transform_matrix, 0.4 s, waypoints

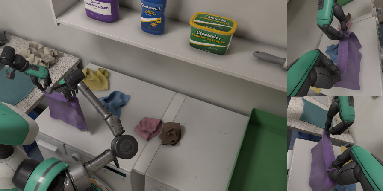R 448 -21 1095, 0 0 -100, 51 86 0, 0, tips 17 37 125, 21 51 126, 5 51 124, -12 44 120, -27 49 110. L 447 117 1095, 0 0 -100, -57 82 0, 0, tips 15 -38 125, 21 -51 126, 3 -50 127, -12 -47 122, -28 -49 109. Base. Camera -224 -719 2066, 62 30 -72, 44 -90 0
right matrix: -0.862 0.508 -0.002 0.448 0.508 0.862 0.005 -0.021 0.004 0.003 -1.000 1.095; gripper: 0.000; thumb: 0.017 0.037 0.125; index: 0.021 0.051 0.126; middle: 0.005 0.051 0.124; ring: -0.012 0.044 0.120; little: -0.027 0.049 0.110
left matrix: -0.820 -0.572 -0.001 0.447 -0.572 0.820 -0.002 0.117 0.002 -0.001 -1.000 1.095; gripper: 0.000; thumb: 0.015 -0.038 0.125; index: 0.021 -0.051 0.126; middle: 0.003 -0.050 0.127; ring: -0.012 -0.047 0.122; little: -0.028 -0.049 0.109
base: 0.000 0.000 0.000

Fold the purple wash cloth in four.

right matrix: -0.861 0.509 -0.001 0.450 0.509 0.861 0.005 -0.022 0.003 0.003 -1.000 1.110; thumb: 0.020 0.076 0.103; index: 0.019 0.029 0.115; middle: 0.005 0.041 0.119; ring: -0.012 0.043 0.119; little: -0.028 0.049 0.110
left matrix: -0.820 -0.572 0.000 0.448 -0.572 0.820 -0.001 0.117 0.000 -0.001 -1.000 1.110; thumb: 0.020 -0.079 0.102; index: 0.019 -0.027 0.114; middle: 0.005 -0.036 0.119
